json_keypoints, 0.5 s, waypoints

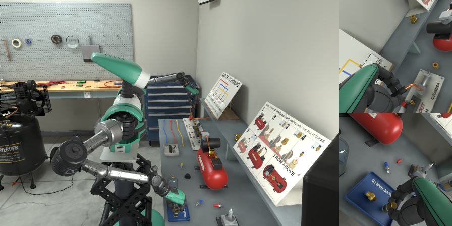R 261 -366 48, 0 0 -100, 99 11 0, 8, tips 14 34 124, 24 57 126, 7 58 126, -10 40 61, -21 39 55. L 443 351 302, 1 0 -100, -87 50 -1, 8, tips 15 -35 124, 23 -58 125, 6 -58 125, -10 -43 56, -22 -42 51. Base. Camera 184 -1119 818, 6 93 -37, 100 -6 0
{"right": {"points": [261.7, -366.6, 167.7, 247.1, -367.6, 47.7, 275.2, -364.6, 47.6], "thumb": [14.4, 34.1, 124.1], "index": [24.3, 57.1, 126.1], "middle": [6.7, 57.8, 125.5], "ring": [-9.7, 40.2, 60.9], "little": [-21.1, 39.4, 55.2]}, "left": {"points": [441.7, 350.5, 422.1, 430.5, 358.0, 302.0, 454.8, 343.9, 302.2], "thumb": [15.4, -34.6, 123.6], "index": [23.4, -57.7, 125.4], "middle": [6.5, -57.9, 125.2], "ring": [-10.1, -43.1, 55.8], "little": [-22.2, -42.2, 50.6]}, "base": [0.0, 0.0, 0.000]}

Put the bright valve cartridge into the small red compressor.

{"right": {"points": [269.3, -366.4, 184.5, 258.4, -367.0, 64.6, 278.3, -364.9, 64.5], "thumb": [16.6, 46.1, 121.2], "index": [22.5, 49.5, 123.6], "middle": [5.7, 51.8, 122.5], "ring": [-9.6, 41.1, 57.1], "little": [-21.2, 40.7, 51.8]}, "left": {"points": [442.4, 350.7, 422.1, 434.0, 355.6, 302.1, 451.4, 345.6, 302.1], "thumb": [17.0, -46.6, 119.5], "index": [22.6, -51.1, 122.9], "middle": [5.3, -52.3, 123.1], "ring": [-10.2, -43.2, 55.7], "little": [-21.4, -41.3, 50.7]}, "base": [0.2, 0.2, 0.000]}
